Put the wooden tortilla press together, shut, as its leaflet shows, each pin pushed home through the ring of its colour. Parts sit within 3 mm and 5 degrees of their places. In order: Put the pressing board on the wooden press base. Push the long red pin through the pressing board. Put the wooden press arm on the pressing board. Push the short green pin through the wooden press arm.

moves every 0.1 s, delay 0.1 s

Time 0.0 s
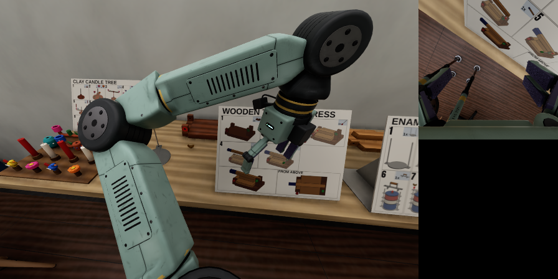C535 R537563314494599509588501548120e457536309

hold
R500498500
R500492500e500492500
R500485500e500484500
R500478500e500479500
R500474500e501477499
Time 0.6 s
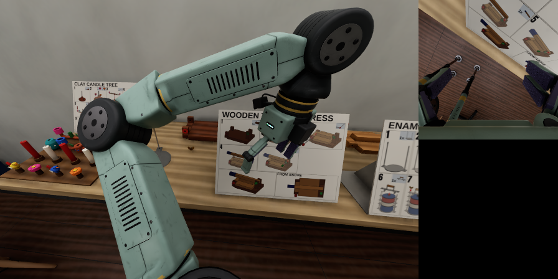C535 R537562314494599509588501548120e457537309

R500476500e501477499
R500478500e500478500
R500478500e500478500
R500479500e500479500
R500480499e500480500
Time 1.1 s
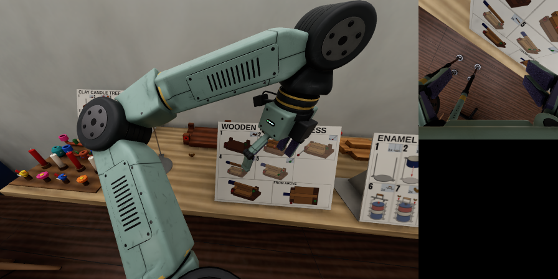C535 R537561314494599509588501548120e457536309

R500480500e500480500
R500481500e500480500
R500482500e500481500
R500485500e499483501
R500492500e499489501
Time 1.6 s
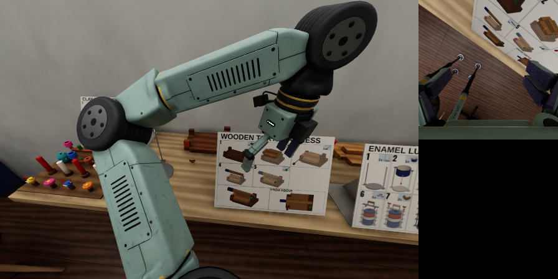C535 R537561314494599509588501548120e457536309

R500498500
hold
hold
hold
R498499502500498501460
R496500504500497502460
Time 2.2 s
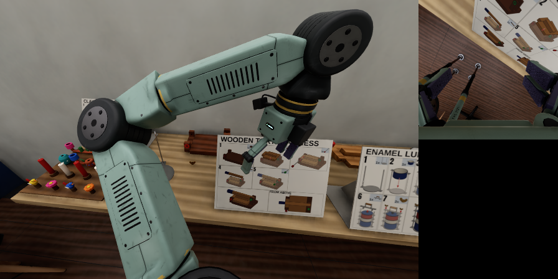C535 R537563314494599509588501548120e457536309

R494500505500495502460
R491500506500494502460
R487499509501494503460
R483500512501494504467
R478500515501493504500e489497489
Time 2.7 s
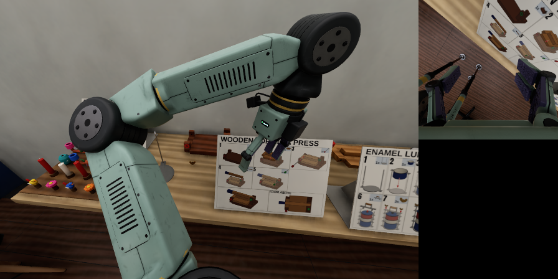C535 R532562317489599508583505556093e455535307

R472500519501492505500e485493482
R464500524502491506500e483489475
R458501528502490507500e482488472
R454501530502490507500e484489472
R453501530502491507500e487492476
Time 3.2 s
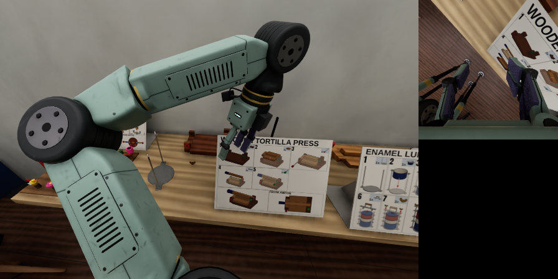C535 R516563328478597507572511568069e447531297

R451501531503491507500e489495480
R450502532504491507500e490498484
R451503531504492507500e492500489
R452503530503493507500
R451501531503492508500
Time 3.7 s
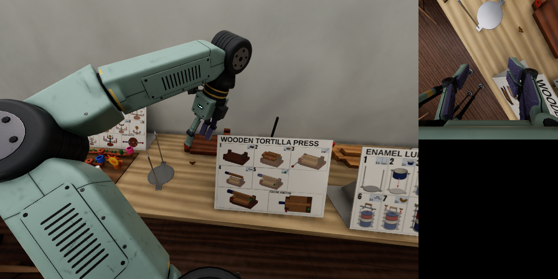C535 R490564344466594507558516580069e441529287

R451500531503492508500
R452500530503492508500
R451501531504492508500
R451502531505493508500
R454503529504493508500
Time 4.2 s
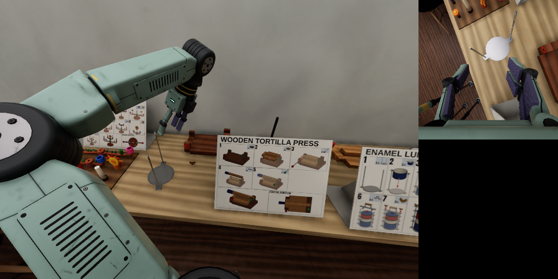C535 R463565360452588504543519588069e440530287

R456503528504493507500
R460502526504494506500
R467502521504495506500
R472502518504495506500
R478502515504496504500
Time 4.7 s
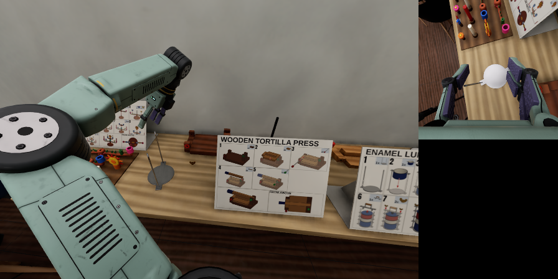C535 R440566374442582502528518594069e441532291

R481502513504497504500
R483502511503497504500
R486502510502497503500
R488502508502498502500
R489502506502498502500
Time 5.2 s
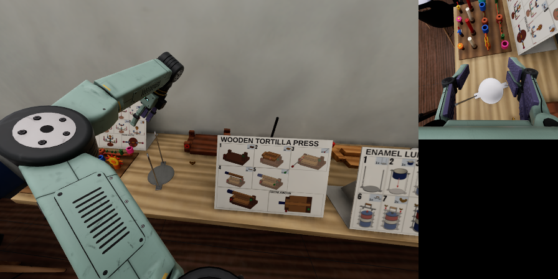C535 R430567380437578501520515597069e442534294

R489501505502497502500
R491501506502498502500
R492501505502498502500
R493501504502498502500
R494501504502498502500
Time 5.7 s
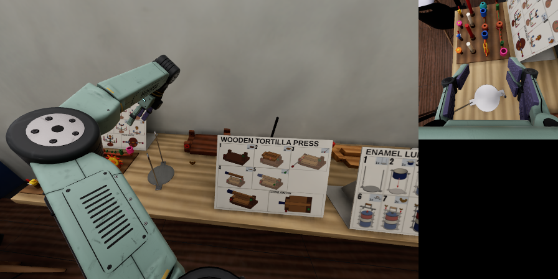C535 R424568383434575501516512598069e443536296

R495501503
R495501502501498501500
R495501502501498501500
hold
hold
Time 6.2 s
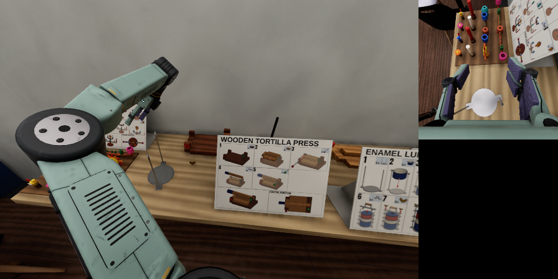C535 R421568385432574500512510599069e443537297

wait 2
B500499500
B500497500
B500495500
B500494500
B501492500
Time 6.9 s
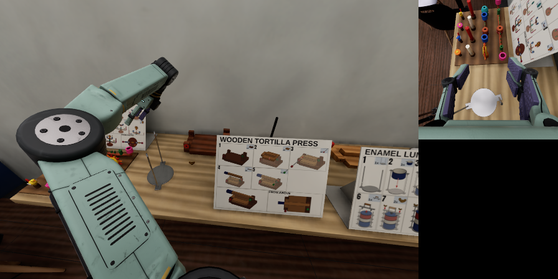C535 R421568385432574500512510599069e443537297

B501491499
B501489499
B500488500
B500486500
B501485499
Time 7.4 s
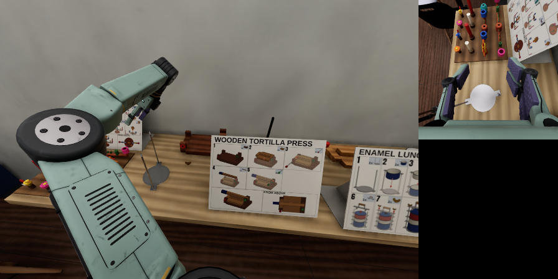C535 R421568385432574500512510599069e443537297

B501484499
B501482500
B501481500
B501479499
B501478499
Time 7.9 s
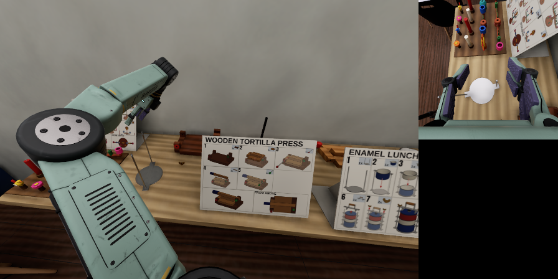C535 R421568385432574500512510599069e443537297

B501477499
B501475499
B501474499
B501473499
B502471499
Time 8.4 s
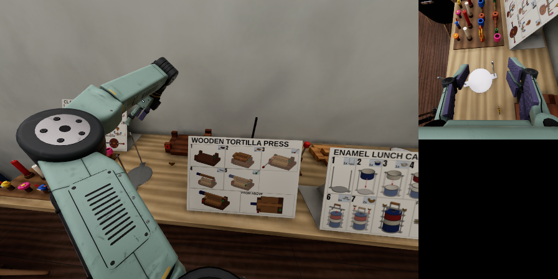C535 R421568385432574500512510599069e443537297

B502469499
B502469499
B501468499
B501466499
B501465499
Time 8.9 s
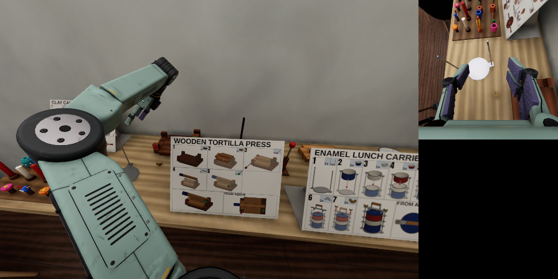C535 R421569385432574500512510599069e443537297

B502464499
B502464499
B502463499
B502462498
B502460498
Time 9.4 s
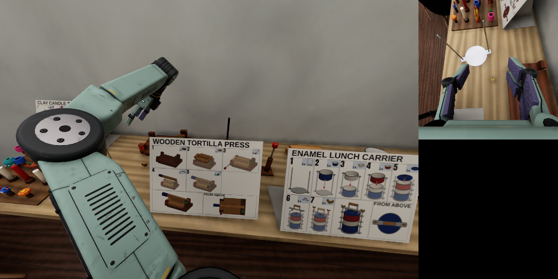C535 R421569385432574500512510599069e445537297

B502459499
B502460499
B502459499
B502457498
B502457498
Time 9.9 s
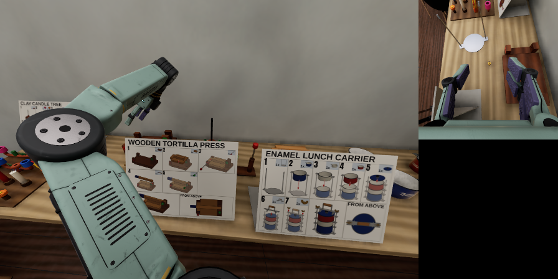C535 R421569385432574500512510599069e443537297

B502455499
B502455499
B502455498
B502454498
B502454499
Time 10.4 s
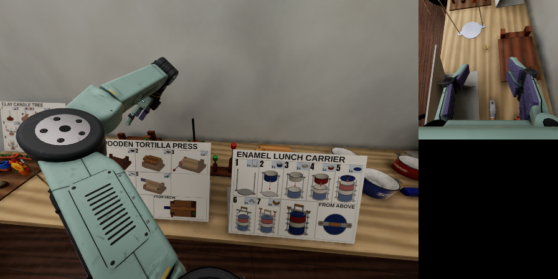C535 R421568385432574500512510599069e443537297

B502454499
B502453498
B503453498
B503453498
B502453499
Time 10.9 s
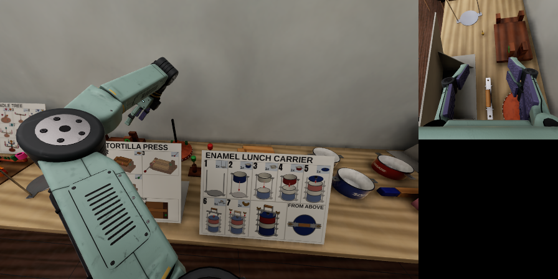C535 R421568385432574500512510599069e443537297

B502453499
B502453498
B502452498
B502452498
B503452499
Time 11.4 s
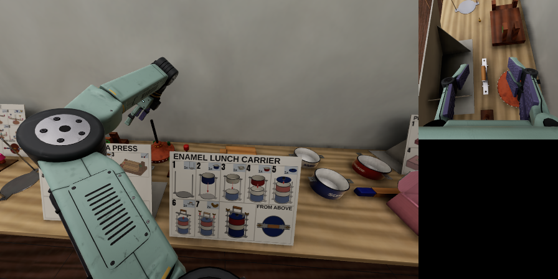C535 R421569385432574500512510599069e443537297

B503453499
R499501500 B502452499
B502452498
B502452498
B502453498
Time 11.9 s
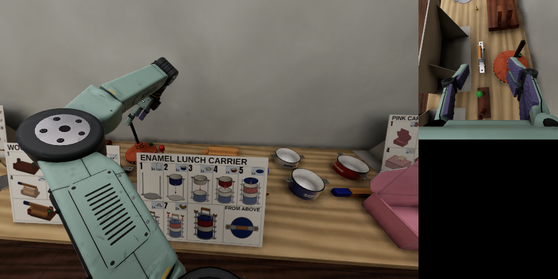C535 R421569385432574500512510599069e446537297

B502455498
B502455499
B502455499
B502456498
B503455498
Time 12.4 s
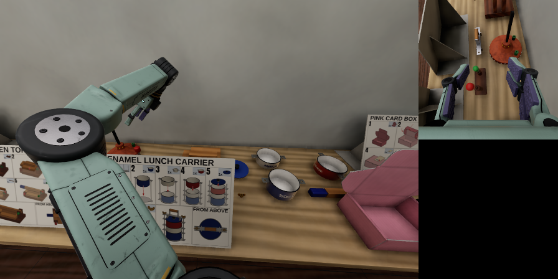C535 R421568385432574500512510599069e443537297

B503456499
B502456499
B501458498
B502458498
B502459499
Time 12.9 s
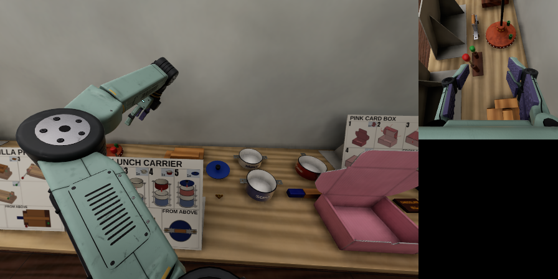C535 R421569385432574500512510599069e443537297

B502459499
B502460499
B502462499
B502463499
B502464498
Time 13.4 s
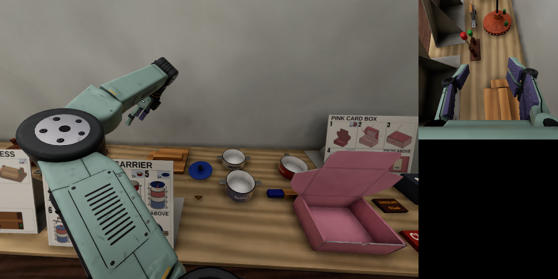C535 R421568385432574500512510599069e443537297

B502464498
B501465499
B501466499
B502467499
B502469499
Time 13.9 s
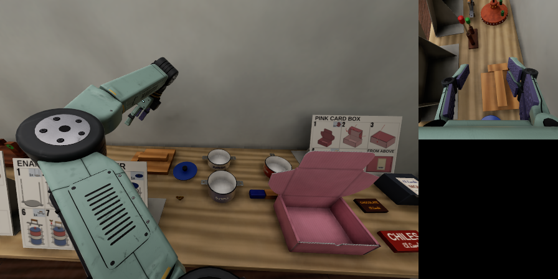C535 R421568385432574500512510599069e443537297

B501471499
B501471499
B501473499
B502474499
B502475499
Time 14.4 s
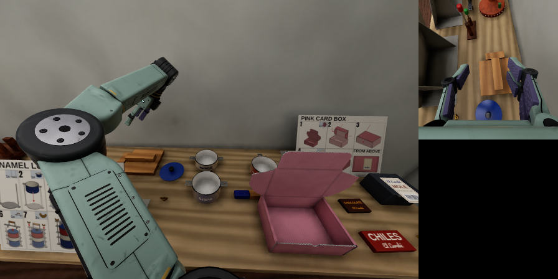C535 R421568385432574500512510599069e443537297

B501477499
B501478500
B501479500
B501480499
B500482499
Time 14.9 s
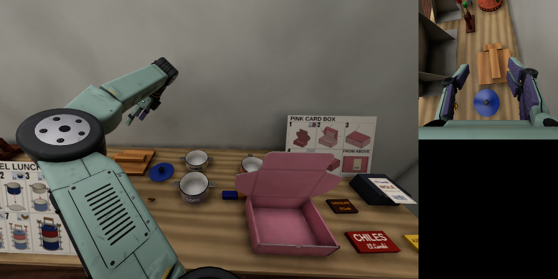C535 R421568385432574500512510599069e443537297

B501484499
B501485500
B501487500
B500488500
B500489499
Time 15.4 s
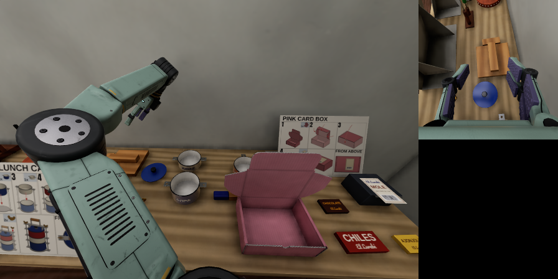C535 R421569385432574500512510599069e443537297

B500491499
B501493500
B501494500
B500496500
B500497500
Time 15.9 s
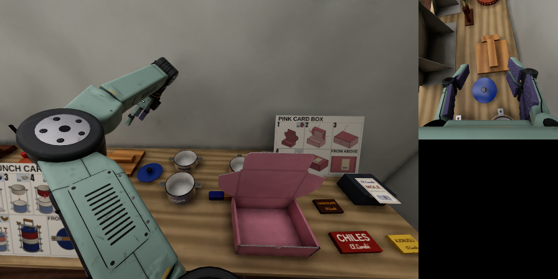C535 R421569385432574500512510599069e443537297

hold
hold
hold
hold
R499502500
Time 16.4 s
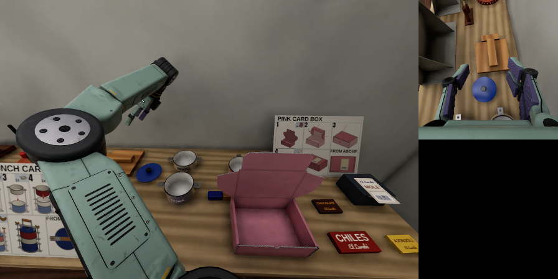C535 R421568385432574500512510599069e443537297

R490512504500499498500
R472530509501498495500e495511503
R452551512502497493500e492516504
R437564511503495493500e489523504
R430567507505495494500e487526505
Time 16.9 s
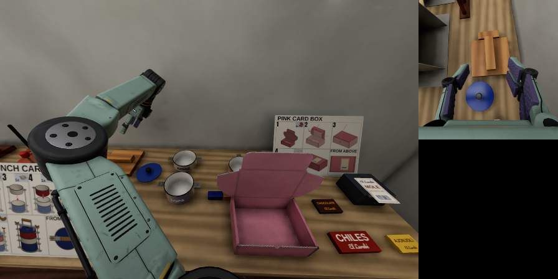C535 R406584388438579499509508599069e441541299

R431561502506495496500e488525502
R444546498506497498500e490518500
R466526498504498500500e495510498
R485510498
hold
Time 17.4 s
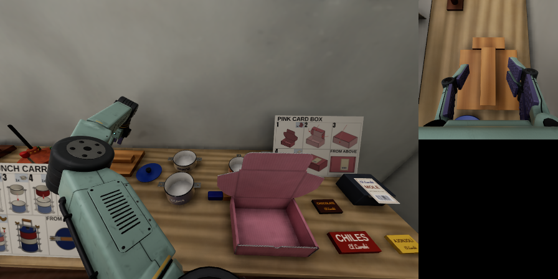C535 R379608389442582500501501600069e437553301

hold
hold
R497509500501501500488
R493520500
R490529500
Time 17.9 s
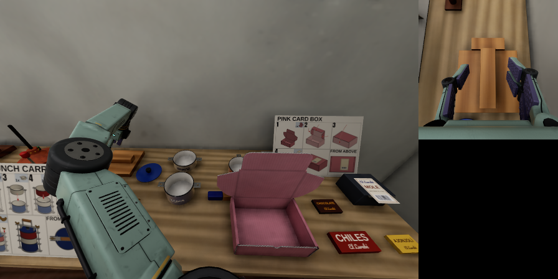C535 R378611388442582501502500600067e436553300

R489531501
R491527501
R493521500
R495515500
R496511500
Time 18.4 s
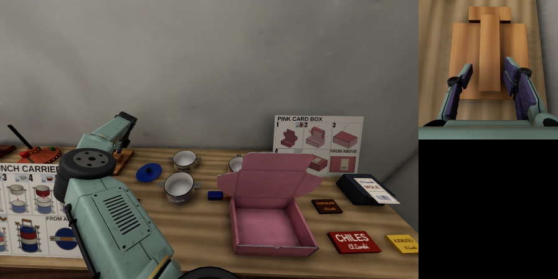C535 R373625389442582502502500600057e434561302

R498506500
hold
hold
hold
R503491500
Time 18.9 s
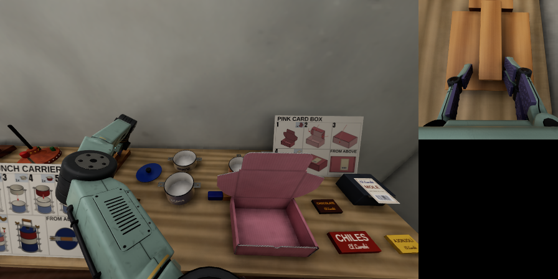C535 R373627389442582502502500600057e434563302

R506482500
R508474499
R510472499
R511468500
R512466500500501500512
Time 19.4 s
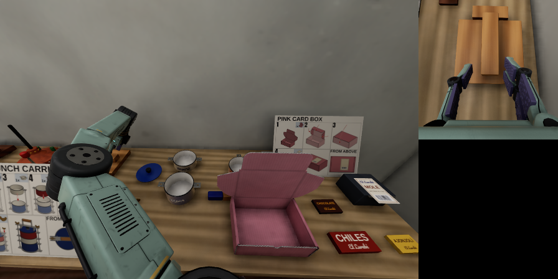C535 R376616388442581502502499600057e434557300

R515464501500507500500
R518467503499513500500e495484482
R522467504499517500500e489491478
R527469505500519499500e487496478
R532470505500519499500e487501481
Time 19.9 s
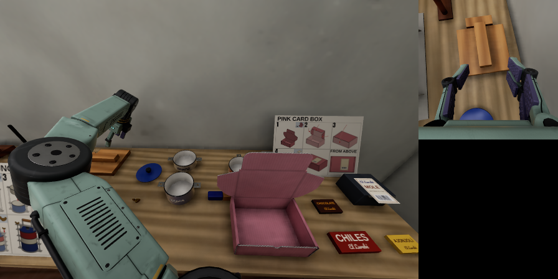C535 R386597390443581513523500597069e433548293

R535473506499519500500e488508486
R538476507500519500500e490508490
R541478507500519500500e494503492
R542480506500519500500e495505495
R544481507499519499500e498503498
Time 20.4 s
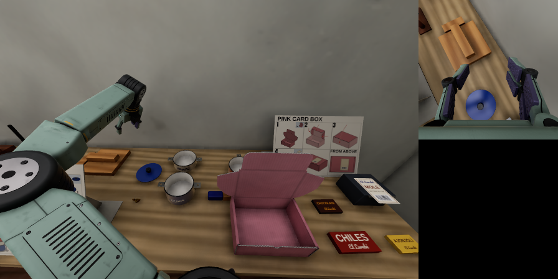C535 R407583393452581532555500583069e427550285

R545483507499519499500
R546484507500519499500
R545487507500519499500
R545488507500519500500
R543490506500519500500
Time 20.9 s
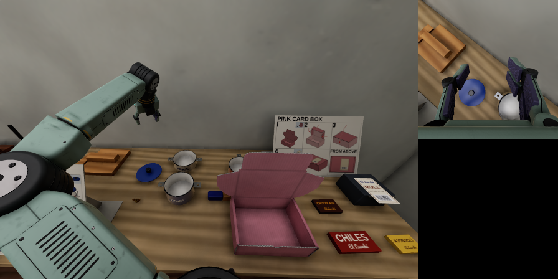C535 R428575396465582546579500561069e427549284

R542490506500519500500
R539493505499519499500
R536495505499519499500
R531496505500518500500
R526497504500517500500
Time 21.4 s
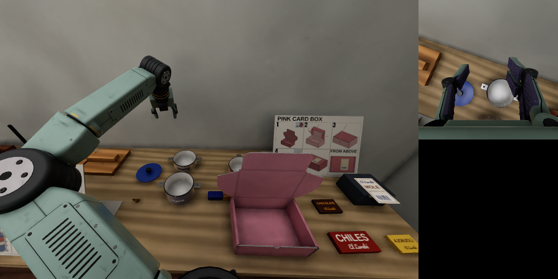C535 R452570400484582555596500527069e429549287

R518499502500514499500
R511499501500510499500
R505500501500505500500
hold
hold
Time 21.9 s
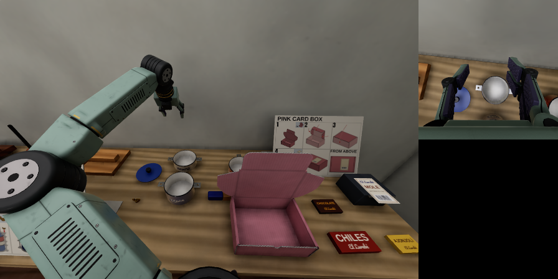C535 R459570401495582557600500509069e428551289

R500500500
hold
B500501500
B500503500
B499506500
B499508500
B499510500
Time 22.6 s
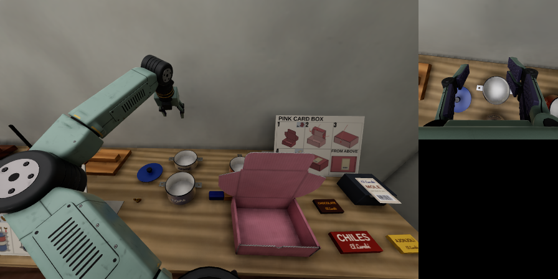C535 R459570401495582557600500509069e429551289

B499513500
B498515499
B498517499
B498519499
B498522500
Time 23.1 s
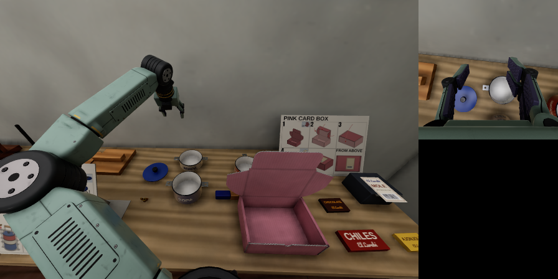C535 R459570401495582557600500509069e429552289

B498524500
B498525500
B497527499
B497529499
B497531499
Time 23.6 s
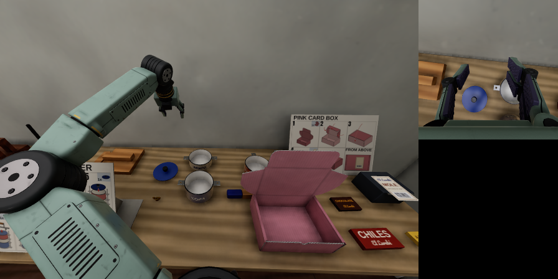C535 R459570401495582557600500509069e430551289

B496533499
B496535499
B496537499
B496538500
B496539499
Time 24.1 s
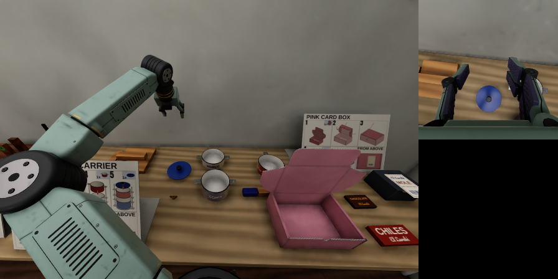C535 R459570401495582557600500509069e431551289

B496540499
B496542499
B496542499
B496544499
B495545499
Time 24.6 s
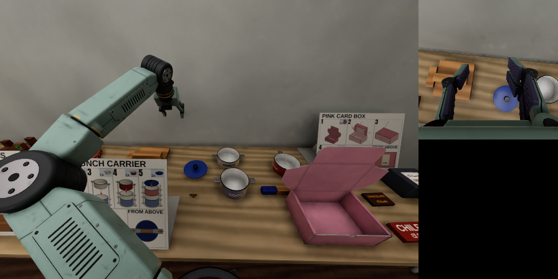C535 R459570401495582557600500509069e431551289

B495545499
B495546499
B496545499
B495546499
B495546499
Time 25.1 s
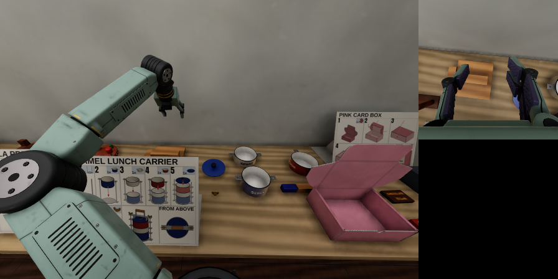C535 R459570401495582557600500509069e431551289

B495547499
B496547499
B495547499
B495547499
B495546499
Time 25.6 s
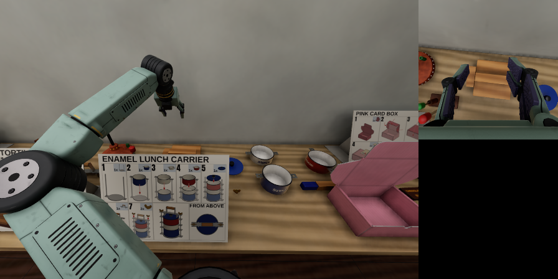C535 R459570401495582557600500509069e431551289

B496546499
B495546499
B495545499
B495544499
B496542499
